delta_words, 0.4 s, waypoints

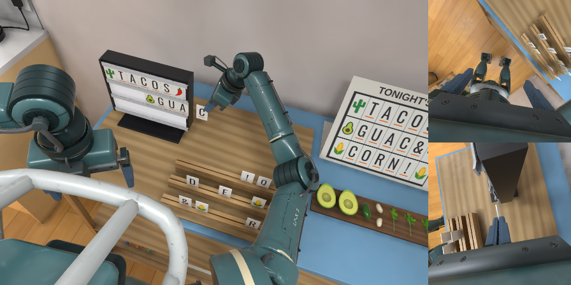R 25 634 616, -43 89 13, 31 1 95, 1. L -179 453 238, 0 100 0, 97 0 24, 110. Base. Camera 832, 5 80 60, 100 -7 0

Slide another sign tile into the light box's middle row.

R left 15 down 3 away 4 tipaway 1 close 1 L right 0
